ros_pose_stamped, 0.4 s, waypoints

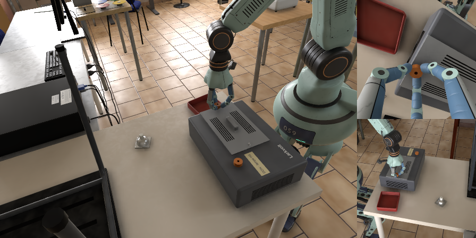R 291 -199 127, 0 0 -100, 39 92 0, 18, tips 0 -18 146, 14 8 146, -14 9 146. Base. Camera 825 254 664, -46 -60 -65, -74 67 -9
pose: {position: {x: 0.2911, y: -0.1987, z: 0.1270}, orientation: {x: 0.199, y: 0.980, z: 0.000, w: 0.002}}
gripper: {position: 0.0177}
thumb: {thumb_x: 0.0000, thumb_y: -0.0176, thumb_z: 0.1461}
index: {index_x: 0.0143, index_y: 0.0082, index_z: 0.1460}
middle: {middle_x: -0.0138, middle_y: 0.0090, middle_z: 0.1461}
base: {forward: 0.0000, left: 0.0000, turn_left: 0.000}

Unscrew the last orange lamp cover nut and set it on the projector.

pose: {position: {x: 0.2907, y: -0.1994, z: 0.1285}, orientation: {x: -0.209, y: 0.978, z: 0.001, w: 0.004}}
gripper: {position: 0.0037}
thumb: {thumb_x: 0.0000, thumb_y: -0.0039, thumb_z: 0.1397}
index: {index_x: -0.0025, index_y: -0.0045, index_z: 0.1351}
middle: {middle_x: 0.0036, middle_y: -0.0023, middle_z: 0.1359}
base: {forward: 0.0001, left: -0.0001, turn_left: 0.000}
